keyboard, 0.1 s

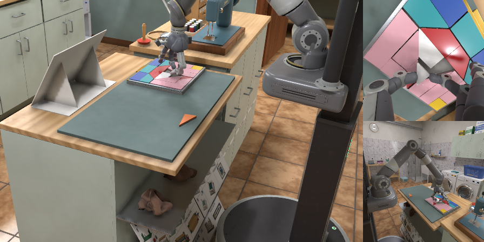R 9 698 1754, -1 100 4, -38 -4 92, 24, tips 0 -25 158, 30 113 166, 0 23 160, -30 113 166. Base. Camera 756, 2 48 88, 100 -5 0

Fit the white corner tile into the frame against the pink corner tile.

> f1 w1 x4
